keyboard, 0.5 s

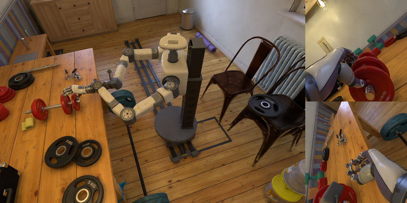R -524 938 1033, -97 11 -21, -11 57 81, 39, tips 15 26 124, 21 76 125, 4 84 125, -12 76 122, -28 78 109. L -644 885 885, -74 64 -19, 65 76 5, 76, tips 15 1 124, 21 -90 125, 4 -90 125, -13 -91 122, -28 -92 108. Base. Camera 1806, -4 74 67, 100 6 0

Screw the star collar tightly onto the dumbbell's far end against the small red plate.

R> x15 L> a24 s6 x15 thumb 0 -3 -1 little 1 1 0
